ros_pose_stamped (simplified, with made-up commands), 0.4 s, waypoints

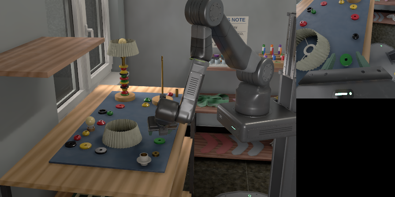R 481 19 55, -8 -70 -71, -99 11 0, 65. Base. Camera 838 1338 699, -22 -91 -34, -97 24 -2
pose: {position: {x: 0.4812, y: 0.0191, z: 0.0554}, orientation: {x: 0.616, y: -0.688, z: 0.255, w: 0.286}}
gripper: {position: 0.0652}
base: {forward: 0.0000, left: 0.0000, turn_left: 0.000}

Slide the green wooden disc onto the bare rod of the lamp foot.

pose: {position: {x: 0.4830, y: 0.0210, z: 0.0279}, orientation: {x: 0.616, y: -0.688, z: 0.255, w: 0.286}}
base: {forward: -0.0002, left: -0.0001, turn_left: 0.000}
